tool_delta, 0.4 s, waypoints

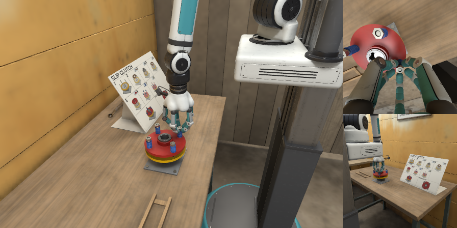R 11 461 678, 0 100 0, 99 0 -11, 23, tips 0 -20 147, 19 -6 147, 11 16 147, -12 16 147, -19 -6 146. Base. Camera 591, -2 51 86, 100 4 0

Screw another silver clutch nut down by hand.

R500501500500500474499t500501500i499500500m500500500r501500500l500500500 B500500500
